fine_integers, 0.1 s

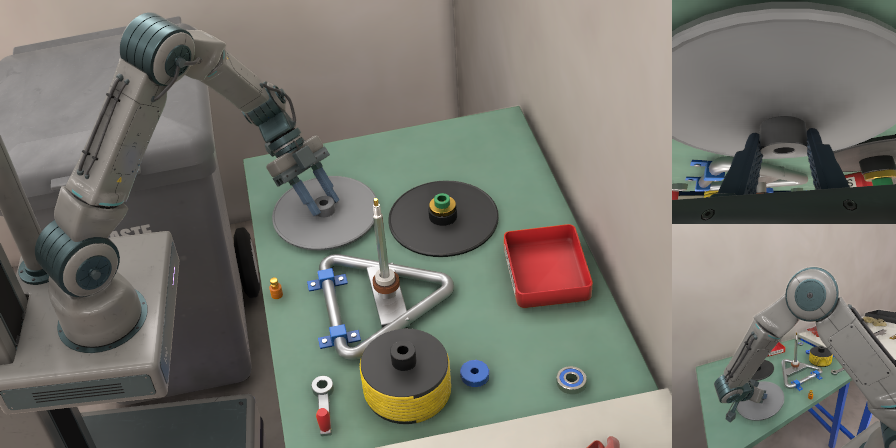R 475 223 30, 41 -53 -74, 79 61 0, 37. Camera 591 -1305 1379, -5 73 -68, 99 -5 -12
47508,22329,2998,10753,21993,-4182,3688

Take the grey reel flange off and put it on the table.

47492,22357,2624,10748,21993,-4192,0
